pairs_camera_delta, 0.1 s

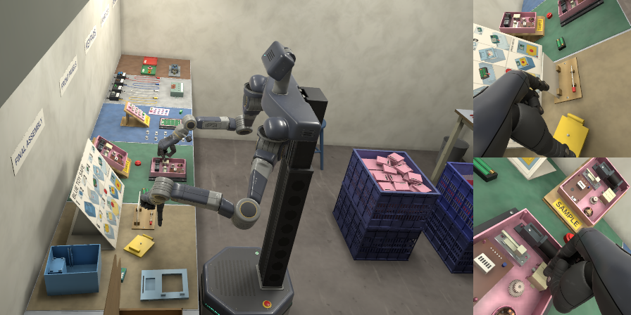R -373 10 2169, -17 84 51, -92 6 -39, 0, tips 21 44 81, 17 47 124, 6 44 74, -10 40 66, -22 39 60. L -319 220 1632, -13 84 53, 44 53 -73, 72, tips 15 12 123, 15 -105 124, 7 -43 74, -10 -40 66, -21 -39 60. Base. Camera 1255, 13 -84 -53

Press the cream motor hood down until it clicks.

R: position x=+3 y=+17 z=+14 rotation rx=+1.0 ry=+1.2 rz=-1.9 thumb thumb_x=+1 thumb_y=-1 thumb_z=+0 index index_x=+0 index_y=+0 index_z=+0 middle middle_x=+0 middle_y=+0 middle_z=+0 ring ring_x=+0 ring_y=+0 ring_z=+0 little little_x=+0 little_y=+0 little_z=+0 | L: position x=-2 y=+0 z=+1 rotation rx=+0.0 ry=+0.1 rz=-0.1 thumb thumb_x=+0 thumb_y=+0 thumb_z=+0 index index_x=+0 index_y=+0 index_z=+0 middle middle_x=+0 middle_y=+0 middle_z=+0 little little_x=+0 little_y=+0 little_z=+0 | base forward=+0 left=+0 turn_left=+0.0
